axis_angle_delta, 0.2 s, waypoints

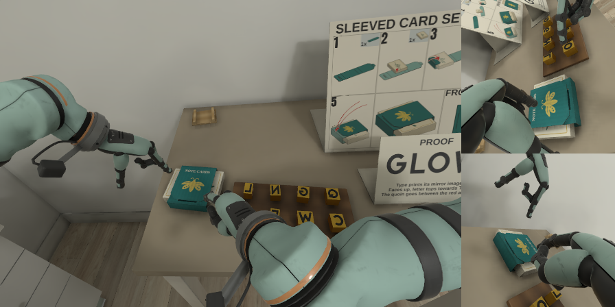R 381 148 84, 13 32 -94, 70 64 31, 0, tips 28 66 80, 24 92 102, 5 34 54. L 419 327 108, -6 6 -100, -70 71 8, 57, tips 13 9 104, 13 -84 105, 5 -37 62. Base. Head 22 30. Camera 224 36 439, 63 32 -70, 36 -93 -10

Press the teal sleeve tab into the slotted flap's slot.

right position: -0.1 -0.1 0.2; rotation: -0.70 0.71 -0.06 0.2; thumb: 0.0 -0.1 0.1; index: 0.0 0.0 0.0; middle: 0.0 0.0 0.0
left position: 0.0 0.2 0.3; rotation: 0.67 0.74 0.06 0.2; gripper: 6.0; thumb: 0.0 0.1 0.0; index: 0.0 -0.4 -0.1; middle: 0.0 0.0 0.0
base: 0.0 0.0 0.0
